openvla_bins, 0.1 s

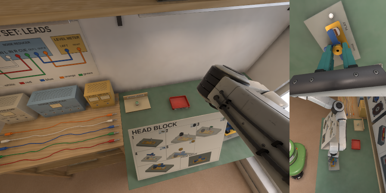R 500 162 643, 0 60 80, 5 80 -59, 25. Base. Camera 681, 0 -60 -80

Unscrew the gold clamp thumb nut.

128 128 128 128 128 128 108 128 128 128
